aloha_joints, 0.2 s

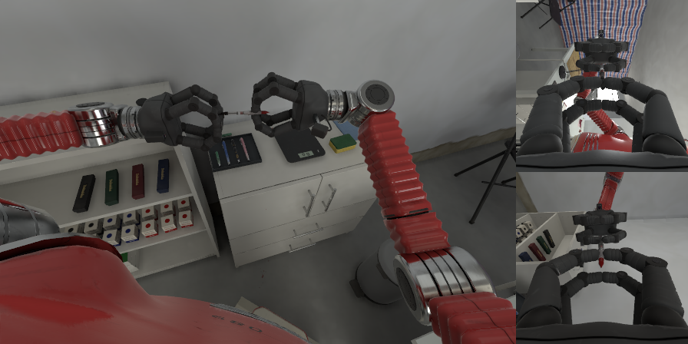R joints 46 -10 -35 72 106 -81 -65, 415 230 1225, -50 87 0, 1 0 100, 2, tips 18 -9 130, 18 9 131, -18 6 129, -18 -6 129. L joints 108 107 -128 133 3 33 -116, 361 255 1223, 50 -87 2, -3 1 100, 1, tips 18 9 130, 18 -8 131, -18 -6 130, -18 6 130. Torso joints 571. Camera 83 36 1491, 56 30 -77, 47 -88 0
[1.881, 1.874, -2.233, 2.315, 0.046, 0.584, -2.017, 0.00, 0.018, 0.009, 0.130, 0.018, -0.008, 0.131, -0.018, -0.006, 0.130, -0.018, 0.006, 0.130, 0.811, -0.171, -0.605, 1.254, 1.850, -1.412, -1.137, 0.02, 0.018, -0.009, 0.130, 0.018, 0.009, 0.131, -0.018, 0.006, 0.129, -0.018, -0.006, 0.129, 0.571]

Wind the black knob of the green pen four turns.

[1.875, 1.877, -2.225, 2.317, 0.044, 0.586, -2.003, 0.02, 0.018, 0.009, 0.130, 0.018, -0.009, 0.131, -0.018, -0.007, 0.130, -0.018, 0.007, 0.130, 0.811, -0.171, -0.605, 1.254, 1.850, -1.412, -1.137, 0.00, 0.018, -0.002, 0.126, 0.018, -0.004, 0.123, -0.018, -0.004, 0.123, -0.018, 0.004, 0.123, 0.571]
